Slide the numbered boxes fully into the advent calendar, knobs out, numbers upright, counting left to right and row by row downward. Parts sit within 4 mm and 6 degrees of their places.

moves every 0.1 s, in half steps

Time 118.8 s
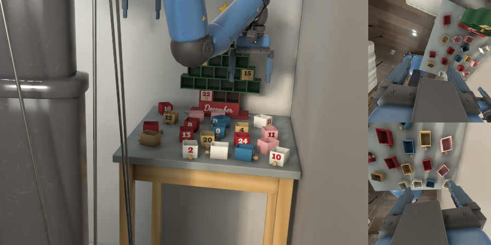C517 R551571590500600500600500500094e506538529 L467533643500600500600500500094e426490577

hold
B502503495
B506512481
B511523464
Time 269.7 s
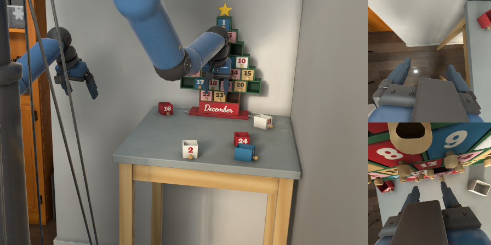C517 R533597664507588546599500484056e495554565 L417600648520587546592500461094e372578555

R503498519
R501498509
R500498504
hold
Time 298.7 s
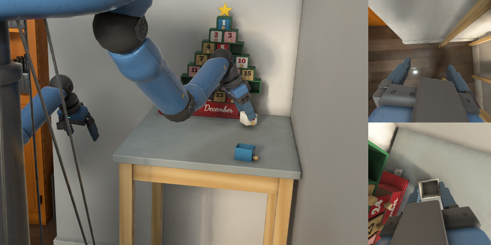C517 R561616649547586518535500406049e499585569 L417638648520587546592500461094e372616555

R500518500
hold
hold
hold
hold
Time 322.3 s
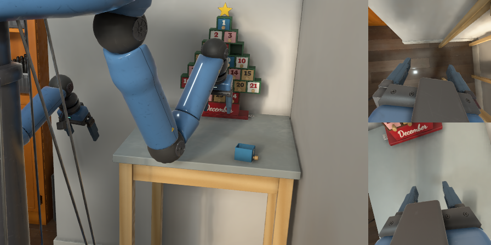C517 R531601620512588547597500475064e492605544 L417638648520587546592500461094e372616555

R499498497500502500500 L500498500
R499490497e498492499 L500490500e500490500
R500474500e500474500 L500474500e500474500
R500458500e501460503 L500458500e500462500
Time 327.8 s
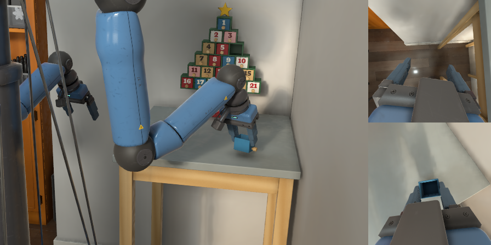C517 R549612580530587540580500439049e475598513 L417619648520587546592500461094e372597555

R503500597500582500500
R501502581501568498500
R501506555503548499500
R502516527502528501500
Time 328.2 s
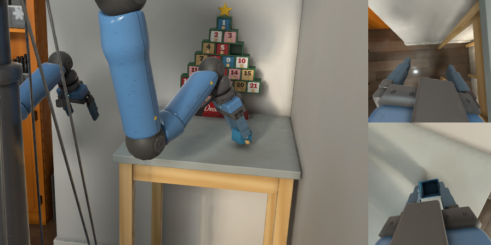C517 R549613598546586520540500408049e480596526 L417619648520587546592500461094e372597555

R500524506
R498518499
hold
hold
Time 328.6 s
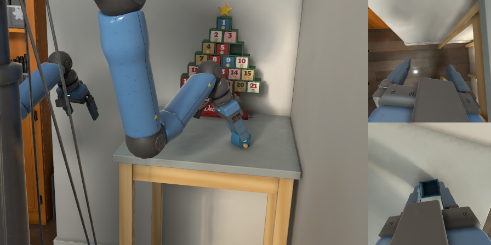C517 R549616599548586518536500407049e480595527 L417619648520587546592500461094e372597555

hold
R502500501500500500500
hold
hold
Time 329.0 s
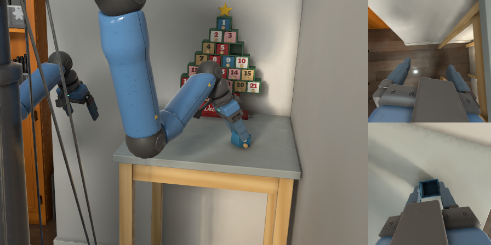C517 R549616599548586518536500407049e480596527 L417619648520587546592500461094e372597555

hold
R498500499500500500516
hold
hold
hold
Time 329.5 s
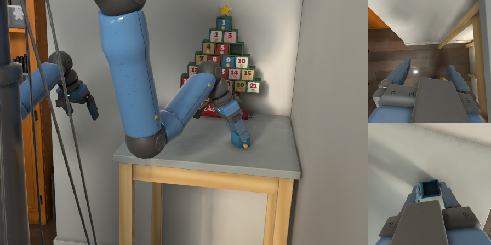C517 R549616599548586518536500407063e480596527 L417619648520587546592500461094e372597555

hold
R501484498499500502500
R502462496
R503450497500492500500
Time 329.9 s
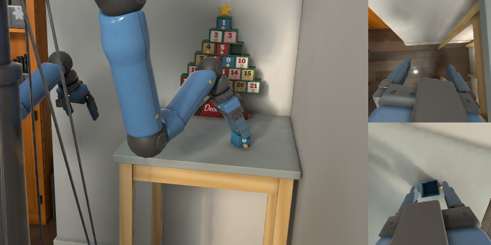C517 R549612599547586518536500407065e481595528 L417619648520587546592500461094e372597555

R503454499500480500500
R503472497502460501500
R508490492503438499500
R508500490503420497500
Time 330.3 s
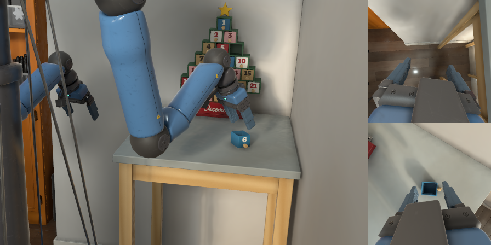C517 R550606598540586532562501422065e483595526 L417619648520587546592500461094e372597555

R506504490504410495500
R505506487506406496500
R504506484505404498500
R504504484504408500500
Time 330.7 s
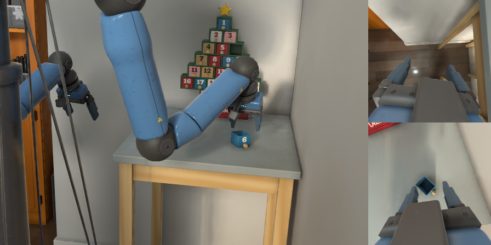C517 R551607595510584554598501481065e488595522 L417619648520587546592500461094e372597555

R502504486504416500500
R499504487504434500500
R500506489504454500500
R500506494502474501500
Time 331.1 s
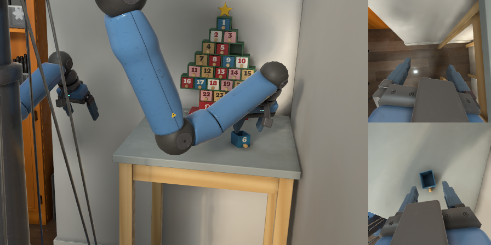C517 R552608592481582555595501532065e499591524 L417619648520587546592500461094e372597555

hold
hold
hold
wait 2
R498500499
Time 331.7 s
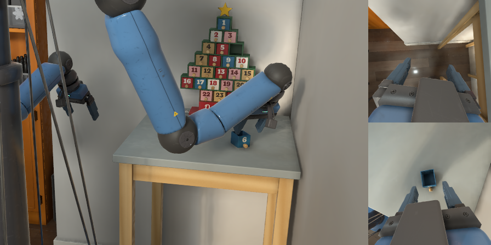C517 R552609592479582554593501536065e500591525 L417619648520587546592500461094e372597555

hold
hold
R499506502
R496530505
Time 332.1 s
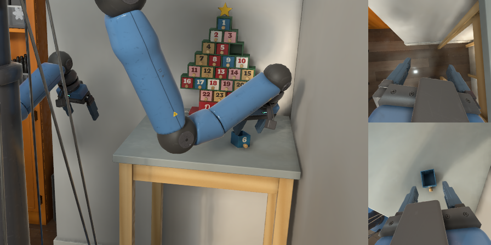C517 R552610592479582554593501536065e499591525 L417619648520587546592500461094e372597555

R494554510499502497500
R496552509
R498536506500502500500
R497518501
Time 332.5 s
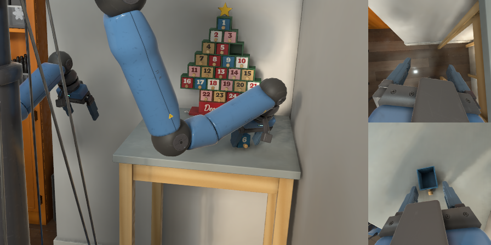C517 R551620594480582554594501535065e496592524 L417619648520587546592500461094e372597555

hold
R500498500
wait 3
R500500500500500500470
hold
hold
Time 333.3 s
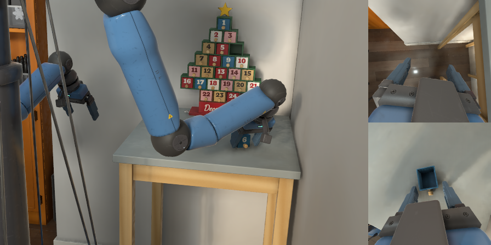C517 R551620594480582554594500534065e495592524 L417619648520587546592500461094e372597555

hold
hold
hold
hold
hold
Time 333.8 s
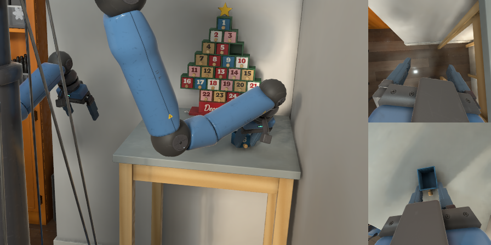C517 R551620594480582554594500534040e495592524 L417619648520587546592500461094e372597555

R500482500
R500452500
R499426513500504500500
R497412533500508500500
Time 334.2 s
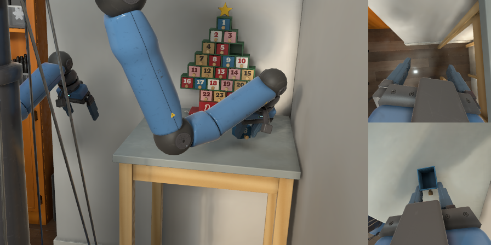C517 R551611595481582554594500533040e498591525 L417619648520587546592500461094e372597555

R495410559500514500500
R495418580500520500500
R494424591502524501500
R494426593502524501500
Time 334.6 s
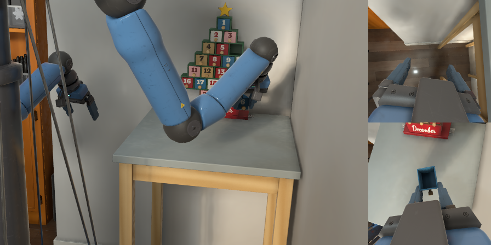C517 R549592611489582556598500519040e503586536 L417619648520587546592500461094e372597555

R494424593500524500500
R494424593500524500500
R492426592503524499500
R494426593501524498500
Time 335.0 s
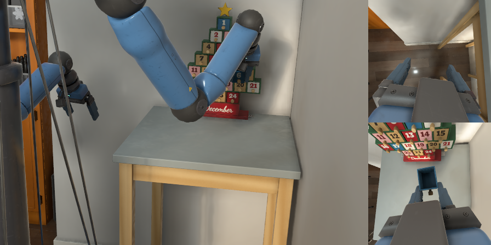C517 R547576632499582557600500501040e506577551 L417619648520587546592500461094e372597555

R494430591500522500500
R495438585500520500500
R500456572501514498500
R505476556503508499500
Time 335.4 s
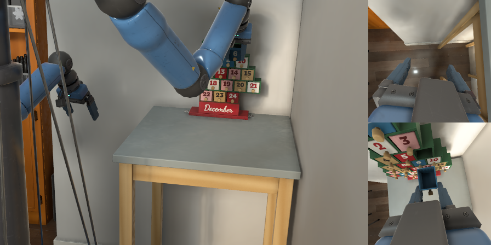C517 R546563651508582556599500486040e507564566 L417619648520587546592500461094e372597555

R504490536
hold
R500498500500500500500
hold
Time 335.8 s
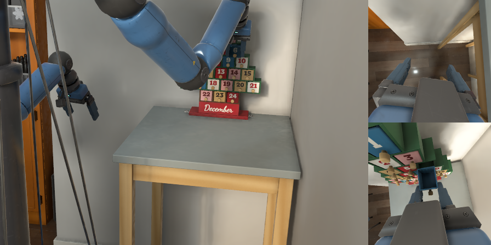C517 R547561656509582557599500484040e507562569 L417619648520587546592500461094e372597555

hold
R500500500
R501500503
R501502509
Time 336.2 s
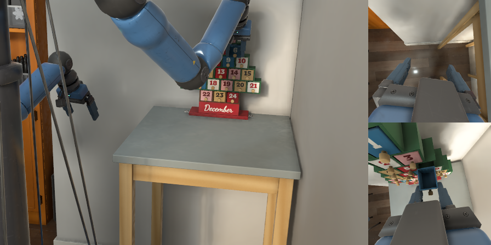C517 R547561656509582557599500484040e507561569 L417619648520587546592500461094e372597555

R502502516
R504502526
R506500533
R506498537
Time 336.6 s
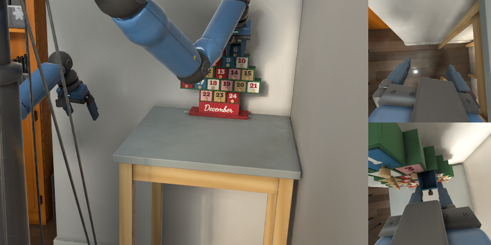C517 R547562662509582556599500485040e507558572 L417619648520587546592500461094e372597555

R506500537
R503500523
hold
hold
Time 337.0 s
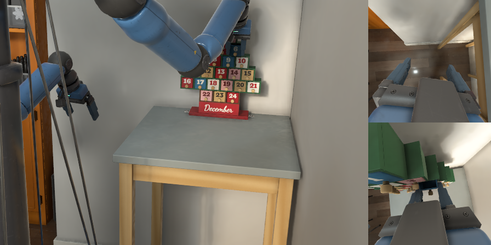C517 R548562667509582557599500484040e507554574 L417619648520587546592500461094e372597555

R501498498500500500516
hold
hold
R500500500
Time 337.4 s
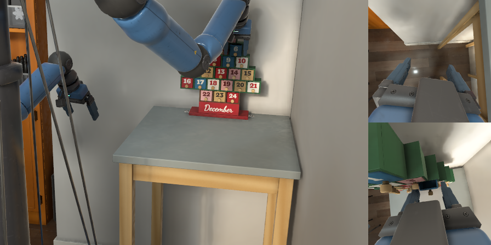C517 R548562666509582557599500484056e507554574 L417619648520587546592500461094e372597555

R499500497
R496502479
R489506459
R471510462
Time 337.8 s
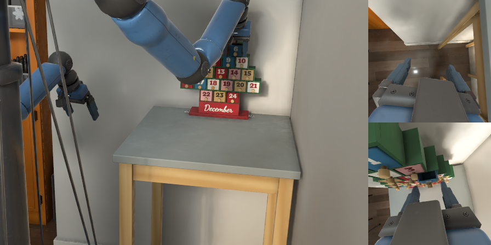C517 R546563661509582557599500484056e507558572 L417619648520587546592500461094e372597555

R458512476
R460510496
R472506514
R489504526
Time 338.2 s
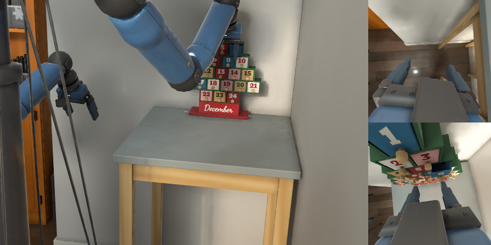C517 R539565661509582557599500484056e502563570 L417619648520587546592500461094e372597555

R502500531
R505498524
R503498514
hold
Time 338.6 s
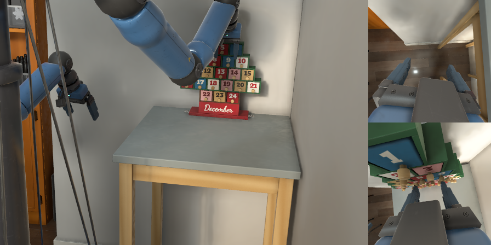C517 R540565665509582556599500484056e503560573 L417619648520587546592500461094e372597555

hold
hold
hold
R496500479500500500538
R490500450
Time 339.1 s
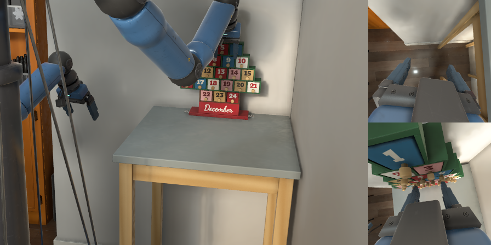C517 R539565664509582556599500484056e502561572 L417619648520587546592500461094e372597555

R488500421
R484498404
R483500402
R483502411
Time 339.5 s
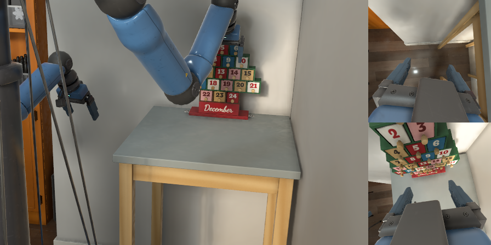C517 R536565645509582557599500484094e501572562 L417619648520587546592500461094e372597555

R487502432500500500500
R493500456
R496500479
R499500493
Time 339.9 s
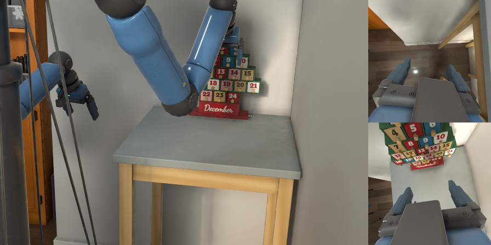C517 R535565634509582557599500484094e500577556 L417619648520587546592500461094e372597555

hold
hold
hold
hold
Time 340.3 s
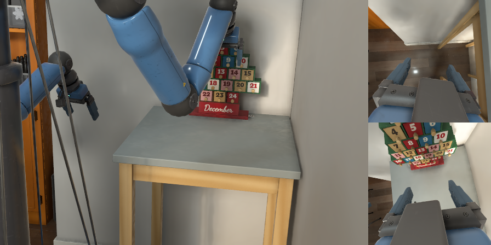C517 R535565634509582557599500484094e500577556 L417619648520587546592500461094e372597555

hold
hold
hold
hold
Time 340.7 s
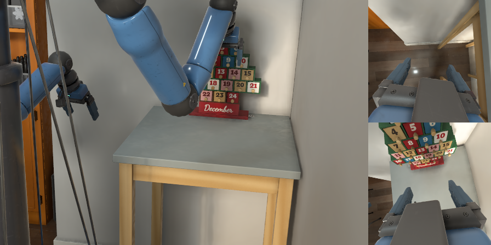C517 R535565634509582557599500484094e500577556 L417619648520587546592500461094e372597555

done
